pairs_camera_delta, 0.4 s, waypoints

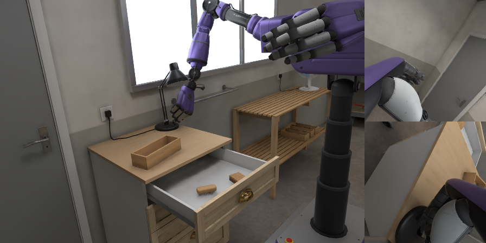R -53 -10 1812, -61 63 47, 20 70 -69, 0, tips 37 77 140, 30 84 218, 11 76 130, -17 70 116, -38 68 104. L 320 -255 832, -67 25 70, 67 -20 72, 168, tips 26 18 216, 37 -182 218, 7 -183 219, -22 -184 213, -49 -181 180. Camera 710, -7 -95 -30

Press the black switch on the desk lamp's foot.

R: position x=+2 y=+12 z=+3 rotation rx=-0.3 ry=-0.1 rz=+0.0 thumb thumb_x=+0 thumb_y=+0 thumb_z=+0 index index_x=+0 index_y=+0 index_z=+0 middle middle_x=+0 middle_y=+0 middle_z=+0 ring ring_x=+0 ring_y=+0 ring_z=+0 little little_x=+0 little_y=+0 little_z=+0 | L: position x=+1 y=-1 z=+0 rotation rx=+0.0 ry=+0.1 rz=+0.1
